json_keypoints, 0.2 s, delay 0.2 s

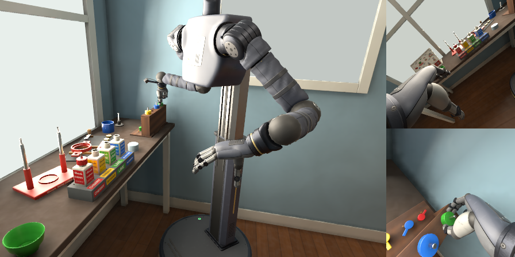R -15 -677 943, -1 0 -100, -42 -91 0, 33, tips 15 23 124, 24 70 125, 6 72 125, -10 40 66, -22 39 59. L 291 431 1015, 18 -19 -96, -65 72 -26, 96, tips 15 12 123, 21 -106 124, 4 -106 125, -13 -107 122, -28 -104 102. Base. Camera 667 908 1362, -49 -81 -33, -86 51 4
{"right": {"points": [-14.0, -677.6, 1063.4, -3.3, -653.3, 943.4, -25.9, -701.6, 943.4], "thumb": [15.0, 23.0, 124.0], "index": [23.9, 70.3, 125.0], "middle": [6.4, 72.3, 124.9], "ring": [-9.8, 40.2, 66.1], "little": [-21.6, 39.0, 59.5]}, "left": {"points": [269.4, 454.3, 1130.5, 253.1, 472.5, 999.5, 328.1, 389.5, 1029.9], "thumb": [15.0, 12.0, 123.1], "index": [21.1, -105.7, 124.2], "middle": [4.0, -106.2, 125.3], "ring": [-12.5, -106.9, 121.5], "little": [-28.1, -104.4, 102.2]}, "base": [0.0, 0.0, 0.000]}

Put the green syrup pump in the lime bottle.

{"right": {"points": [-14.0, -677.6, 1072.7, -7.0, -661.1, 952.7, -22.2, -693.7, 952.7], "thumb": [16.2, 36.6, 120.9], "index": [22.6, 63.3, 124.2], "middle": [5.5, 63.8, 123.0], "ring": [-9.9, 40.2, 61.9], "little": [-21.1, 39.9, 55.5]}, "left": {"points": [269.5, 454.4, 1130.4, 253.2, 472.6, 999.4, 328.2, 389.6, 1029.9]}}
